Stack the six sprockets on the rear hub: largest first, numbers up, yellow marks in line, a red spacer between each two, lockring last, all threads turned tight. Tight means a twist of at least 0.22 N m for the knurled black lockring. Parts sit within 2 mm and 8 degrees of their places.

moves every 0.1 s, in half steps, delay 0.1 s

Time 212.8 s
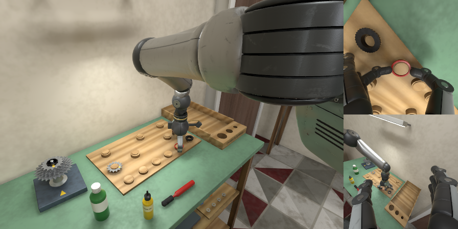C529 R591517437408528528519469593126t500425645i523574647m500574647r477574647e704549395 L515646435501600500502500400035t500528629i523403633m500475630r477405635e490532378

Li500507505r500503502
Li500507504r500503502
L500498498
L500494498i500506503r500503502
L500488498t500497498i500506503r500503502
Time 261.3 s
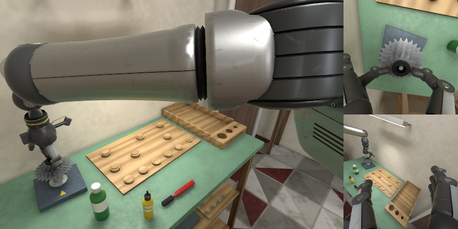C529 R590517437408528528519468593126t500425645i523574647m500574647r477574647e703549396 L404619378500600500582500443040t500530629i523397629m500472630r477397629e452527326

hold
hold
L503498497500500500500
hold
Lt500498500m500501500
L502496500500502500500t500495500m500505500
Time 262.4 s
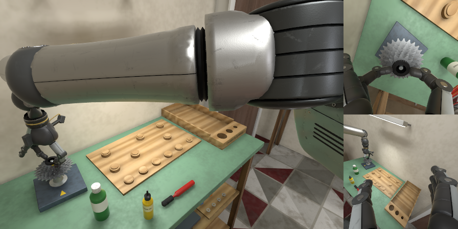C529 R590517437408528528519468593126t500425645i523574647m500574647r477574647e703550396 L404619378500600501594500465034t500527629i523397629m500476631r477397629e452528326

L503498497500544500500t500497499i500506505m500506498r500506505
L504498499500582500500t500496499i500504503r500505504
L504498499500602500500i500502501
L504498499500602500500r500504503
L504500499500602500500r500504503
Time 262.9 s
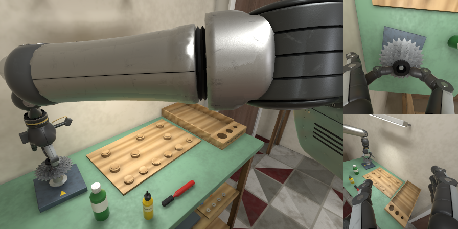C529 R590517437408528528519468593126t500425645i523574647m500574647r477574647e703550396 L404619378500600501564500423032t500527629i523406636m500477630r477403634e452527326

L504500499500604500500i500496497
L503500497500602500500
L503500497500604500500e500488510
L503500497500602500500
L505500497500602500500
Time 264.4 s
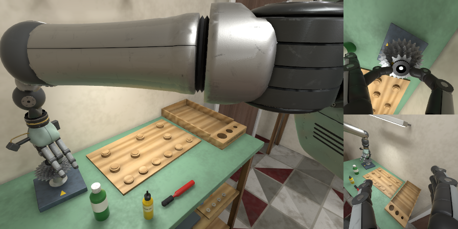C529 R590517437408528528519468593126t500425645i523574647m500574647r477574647e703550396 L404619378500600499420501560032t500527629i523404635m500477630r477407637e451519328

L502500498500604500500
L502500498500604500500
L502500498500602500500
L502500498500596500500
L502498498500562500500
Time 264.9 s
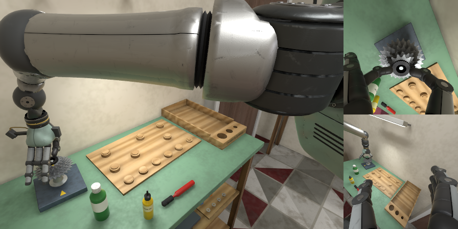C529 R590517437408528528519468593126t500425645i523574647m500574647r477574647e703550396 L404619378500600499502501600032t500527629i523404635m500477630r477407637e451516328

hold
hold
hold
Lt500498499m500502499
L502500498500498500500t500500499i500499500m500501500
L502500498500496500500t500501500m500499500
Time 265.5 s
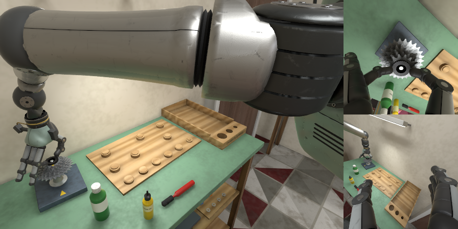C529 R590517437408528528519468593126t500425645i523574647m500574647r477574647e703550396 L404619378500600499529501596032t500527629i523404635m500477630r477407637e451515328

L502498498500490500500
L503498497500454500500t500502500i500500501m500498500
L503498497500418502500i500500501m500498500
L503498497500402502500t500503500m500497500
L503498497500398500500t500503500
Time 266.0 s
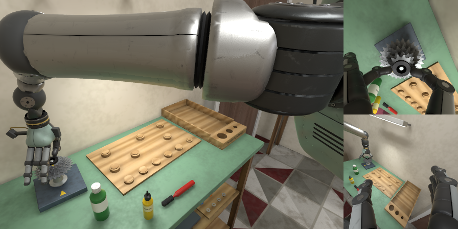C529 R590517437408528528519468593126t500425645i523574647m500574647r477574647e703550396 L404619377500600499495501600035t500528629i523404635m500475630r477407637e451516328

L504498499500396500500t500501500i500496497m500498500r500495497
L504498499500398500500i500494495r500493495
L504498499500398500500r500492494
L504496499500398500500i500497497m500499500r500495495
L504496499500398500500i500496497r500497497
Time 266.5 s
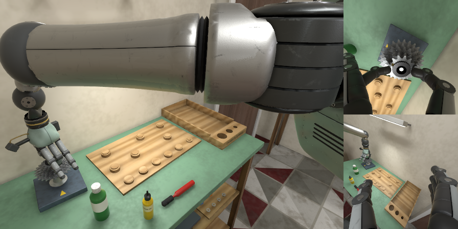C529 R590517437408528528519468593126t500425645i523574647m500574647r477574647e703550396 L404620377501600499416501553040t500530628i523401632m500473630r477401632e451520328

L503498497500398500500r500497497
L504498499500398500500r500498498
L502498500498398500500
L502498500498398502500r500497498
L504498499500398502500r500497498
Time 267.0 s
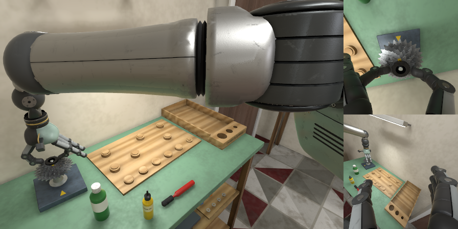C529 R590517437408528528519468593126t500425645i523574647m500574647r477574647e703550396 L404620378501600499412501452040t500530629i523397629m500472630r477402633e452523328

L503496497500398500500r500496496
L503496497500398500500
L504498499500396500500r500497497
L502498500500398502500r500498498
L502498500500396502500
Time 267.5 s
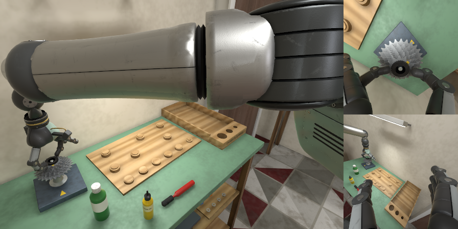C529 R590517437408528528519468593126t500425645i523574647m500574647r477574647e703550396 L404619378501600500480500402040t500530629i523397629m500472630r477401632e452526327

L503496497500398500500
L503496497500398500500e501502506
L502498500500398502500r500497498e500494502
L502496500500398502500
L503496497500406500500r500496496
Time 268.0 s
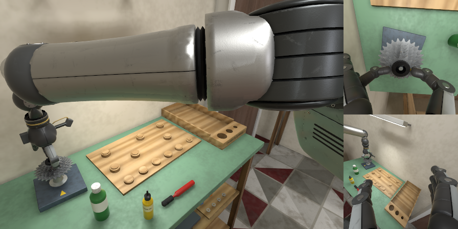C529 R590517437408528528519468593126t500425645i523574647m500574647r477574647e703550396 L404620378500600500576500435040t500530629i523397629m500472630r477401632e452527327

L503498497500440500500
hold
hold
hold
Lt500496500m500503500
L502496498502502500500t500495500m500504500
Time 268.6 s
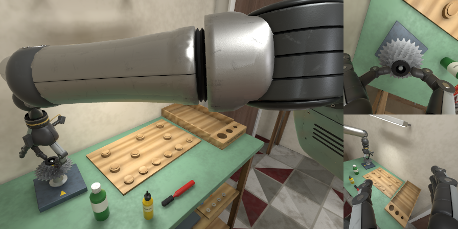C529 R590517437408528528519468593126t500425645i523574647m500574647r477574647e703550396 L404620378500600500594500466040t500530629i523397629m500472630r477398629e452528327

L500496498502504500500t500495500m500504500
L502498498500504502500m500504500
L502498500500504502500t500502500m500504500
L502498500500510500500t500501500m500502500
L502498500500544500500t500498499i500504503m500505498r500503503
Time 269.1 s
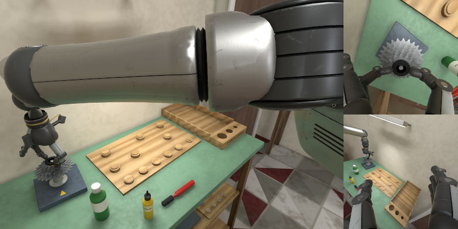C529 R590517437408528528519468593126t500425645i523574647m500574647r477574647e703550396 L404619378500600501593500463033t500527629i523397629m500477630r477398629e452528326

L504498499500582500500i500506505r500504504
L504498499500600500500t500495499i500506505r500505504
L504500499500604500500i500505504m500505499r500506504
L504498499500602500500i500505504r500504503
L504498499500604500500i500505503m500506498r500505504
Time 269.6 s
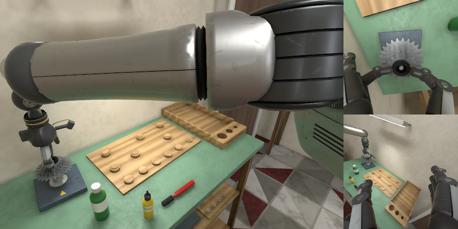C529 R590517437408528528519468593126t500425645i523574647m500574647r477574647e703550396 L404619378500600501548500412033t500527629i523403634m500477630r477403634e452526327

L504500499500602500500t500495498i500505503m500507497r500504503e500486510
L503500497500604500500i500505503r500506504
L503500497500604500500
L503500497500602500500t500494498i500504503m500509497r500505503
L505500497500602500500t500494497i500504503m500510496r500505503
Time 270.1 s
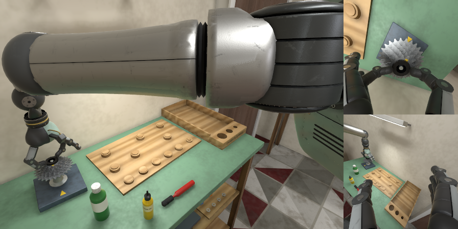C529 R590517437408528528519468593126t500425645i523574647m500574647r477574647e703550396 L404619378501600500446501416033t500527629i523411639m500476630r477410639e451523327

L505500497500604500500t500493497i500505503m500511496r500505503
L503500497500604500500i500505503r500505503
L503498497500602500500t500492497i500505502m500512495r500505503
L503498497498604500500i500505502m500513495r500505503
L503500497500602500500
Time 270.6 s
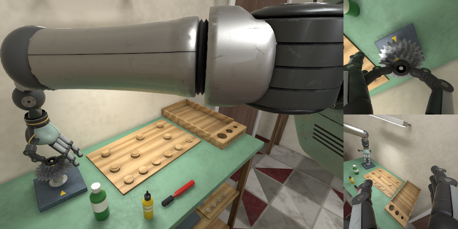C529 R590517437408528528519468593126t500425645i523574647m500574647r477574647e703550396 L404619378501600499400501497033t500527629i523418643m500476630r477417643e451521328

L503498495500602500500i500503502r500503501
L503498495500604500500e501484506
L501500496500604500500
L502500498500602500500i500502501r500501501
L502500498500602500500
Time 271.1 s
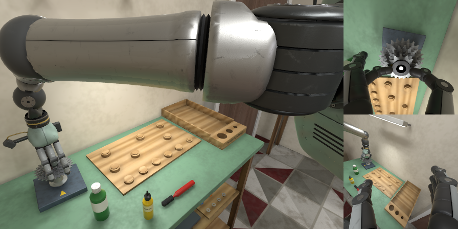C529 R590517437408528528519468593126t500425645i523574647m500574647r477574647e703550396 L404619378501600499441501580033t500527629i523421645m500477630r477421644e451518328

L502500498500602500500
L502500498500602500500
L502500498500598500500e501504504
L502500498500562500500
hold
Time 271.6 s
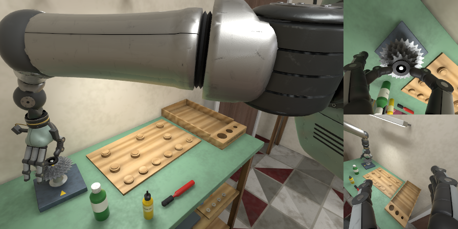C529 R590517437408528528519468593126t500425645i523574647m500574647r477574647e703550396 L404619378500600499527501596033t500527629i523422645m500477630r477422645e451516329

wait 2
Lt500496498m500507497
L502500498500496500500t500501500m500501500
Lm500499500
L502498498500490500500t500501500
L502498498500454502500t500501500m500498500
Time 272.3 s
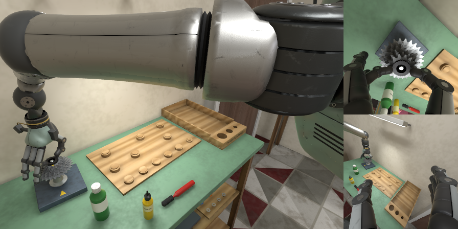C529 R590517437408528528519468593126t500425645i523574647m500574647r477574647e703550396 L404619377500600499529501596033t500528629i523422645m500477630r477422645e451516329

L502498498500416502500t500502500m500498500
L503498497500400500500t500503500i500494497m500496500r500494497
L503498497500398500500
L504498499500396500500i500493496r500493496
L504496499500396502500t500501500i500488493r500488493
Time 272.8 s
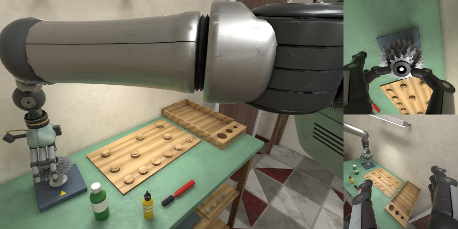C529 R590517437408528528519468593126t500425645i523574647m500574647r477574647e703550396 L404620377500600499469501595038t500529629i523420644m500474630r477419644e451519328

L504498499500398502500t500499500i500487491r500488492
L503498497500398500500t500499500i500487491r500488492
L504498499500398500500i500490492r500491493
L504496499500396500500
L504496499500398500500i500495496r500494494
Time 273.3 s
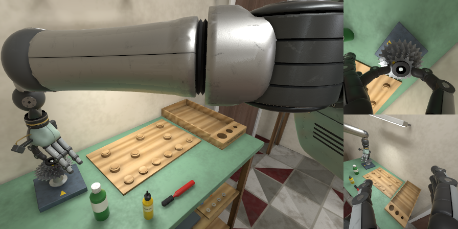C529 R590517437408528528519468593126t500425645i523574647m500574647r477574647e703550396 L404620377501600499402501519040t500530629i523402633m500472630r477404635e451522328

L504498499500398500500r500497497
L504498499500396500500r500498498
L504498499500396500500
L502498498500400502500
L502496500500398502500
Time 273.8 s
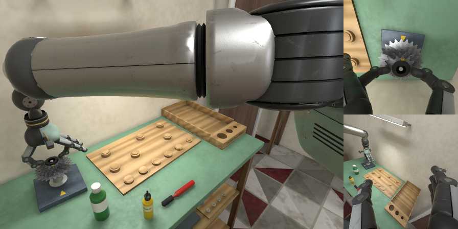C529 R590517437408528528519468593126t500425645i523574647m500574647r477574647e703550396 L404620378502600500428501430040t500530629i523397629m500472630r477398629e452525328

L502496498500396500500e501502506
L503498497500398500500
L504498499500398500500
L502498500500396500500
L502498498500398500500e502502508
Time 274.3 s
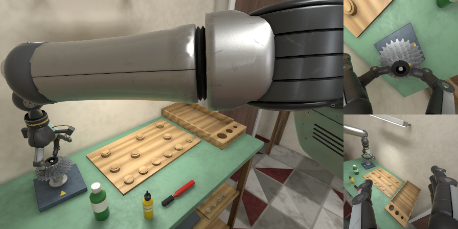C529 R590517437408528528519468593126t500425645i523574647m500574647r477574647e703550396 L404620378501600500507500400040t500530629i523397629m500472630r477398629e452527327

L503496497500398500500
L503496497500398502500
L503498497500406502500
L502498498500440500500
L502498498500478500500
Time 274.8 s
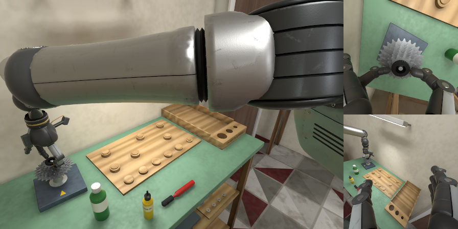C529 R590517437408528528519468593126t500425645i523574647m500574647r477574647e703550396 L404620378500600500586500448040t500530629i523397629m500472630r477398629e452528326

hold
L504496499
Lt500498500m500502500
L503496497500502500500t500495500m500505500
L502498498
L502498500500504500500t500496500m500505500
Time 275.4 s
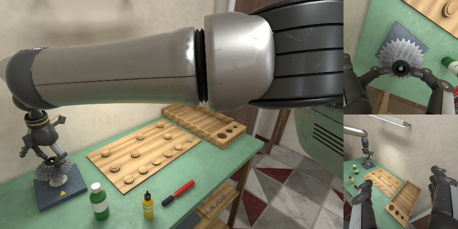C529 R590517437408528528519468593126t500425645i523574647m500574647r477574647e703550396 L404620378500600500593500464037t500528629i523397629m500474630r477398629e452528326

Lt500499499m500504498
L502498500500504500500t500498499i500503503m500505498r500503502
Lt500497498i500505504m500506498r500504504
L503500497500504500500i500505504m500505499r500504504
L503500497500510500500r500504503
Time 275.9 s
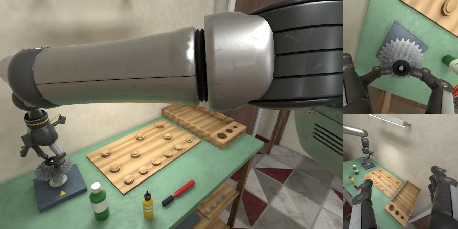C529 R590517437408528528519468593126t500425645i523574647m500574647r477574647e703550396 L404619378500600500592500461034t500527629i523399631m500476630r477400631e452528327

L503500497500544500500t500496499i500502502r500501501
L504500499500582500500
L504500499500602500500r500501501
L504500499500604500500r500500499
L504500499500604500500i500499499
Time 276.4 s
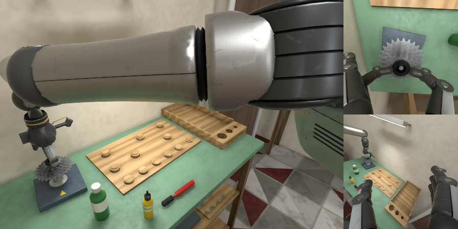C529 R590517437408528528519468593126t500425645i523574647m500574647r477574647e703550396 L404619378500600500561500421033t500527629i523403634m500476630r477402633e452527327

L504500499500604500500r500500499e500486508
L504500499500606500500i500499499r500501501
L503500497500606500500i500501501
L503500497500606498500
L503500497500604500500
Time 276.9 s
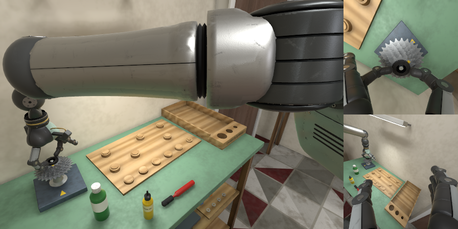C529 R590517437408528528519468593126t500425645i523574647m500574647r477574647e703550396 L404619378501600500469501405033t500527629i523403634m500476630r477403634e451524327

L505500497500604500500i500499499
L505500497500604500500
L503500497500604500500
L503500497500604500500t500496499i500501500m500505499r500501501
L503500497500604500500
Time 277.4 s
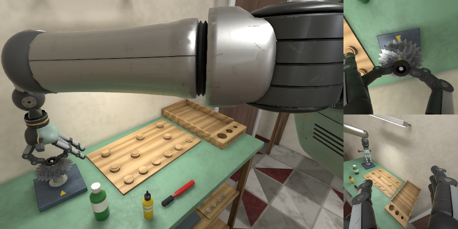C529 R590517437408528528519468593126t500425645i523574647m500574647r477574647e703550396 L404619378501600500404501471032t500527629i523402634m500477630r477404634e451522328

L503500497500606500500t500494498i500503502m500507498r500502502
L502500498500606500500e502488510
L503500497500604500500t500493497i500503502m500509497r500501501
L503500497500604502500i500503502r500499499
L503500497500606500500t500492497i500503502m500510496
